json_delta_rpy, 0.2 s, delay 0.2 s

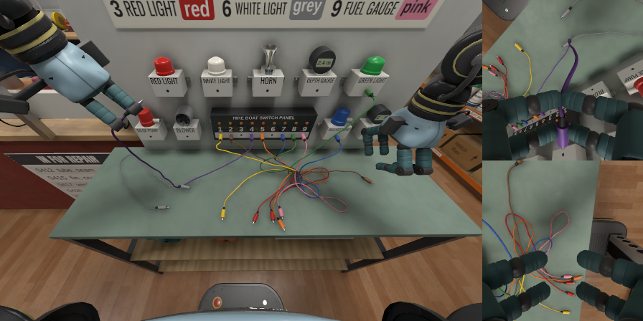R 375 -318 220, -1 0 -100, -100 -4 1, 25, tips 19 -21 109, 19 21 109, -19 21 109, -19 -20 109. L 401 219 317, 23 -19 -95, 63 78 0, 0, tips 19 5 108, 19 -8 108, -19 -11 108, -19 11 108. Base. Head 0 48. Camera 131 0 503, 67 0 -74, 0 -100 0

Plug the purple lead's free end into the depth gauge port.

{"left": {"position": {"x": -2.9, "y": 0.7, "z": 20.8}, "rotation": {"roll": -0.8, "pitch": -1.2, "yaw": -0.2}}}
